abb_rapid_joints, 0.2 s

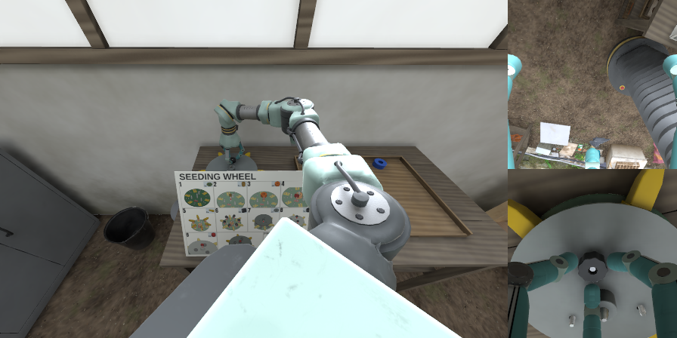R joints 79 55 -92 69 -120 93 -11, 546 -460 892, 0 0 -100, -100 5 0, 34, tips 0 -25 147, 22 13 147, -22 12 147. L joints 117 35 -92 91 -114 129 -79, 496 189 1209, 0 0 -100, 0 -100 0, 142, tips 0 82 147, 71 -41 147, -71 -41 147. Torso joints 409. Base. Head -50 46. Camera 79 -63 1445, 44 -53 -72, -77 -64 0
T_ROB_R: MoveAbsJ [79.4,54.9,-91.6,69.1,-120.2,93.4,-10.8], vmax, fine, tool0;
T_ROB_R: g_MoveTo 34.4;
T_ROB_R: Set_thumb [0.0,-25.2,146.9];
T_ROB_R: Set_index [21.7,12.9,146.8];
T_ROB_R: Set_middle [-22.0,12.3,146.9];
T_ROB_L: MoveAbsJ [116.8,35.1,-92.2,90.6,-114.0,128.8,-78.7], vmax, fine, tool0;
T_ROB_L: g_MoveTo 142.1;
T_ROB_L: Set_thumb [0.0,82.0,146.6];
T_ROB_L: Set_index [71.1,-41.1,146.5];
T_ROB_L: Set_middle [-71.1,-41.0,146.5];
Set_torso [408.7];
Set_base [0.0,0.0,0.0];
Set_head [-50.0,46.0];

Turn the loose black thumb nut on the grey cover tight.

T_ROB_R: MoveAbsJ [81.8,54.9,-96.0,69.3,-117.1,91.1,-50.7], vmax, fine, tool0;
T_ROB_R: Set_thumb [0.0,-25.3,146.9];
T_ROB_R: Set_index [21.7,13.1,146.8];
T_ROB_R: Set_middle [-22.2,12.2,146.8];
Set_base [0.1,0.0,0.0];
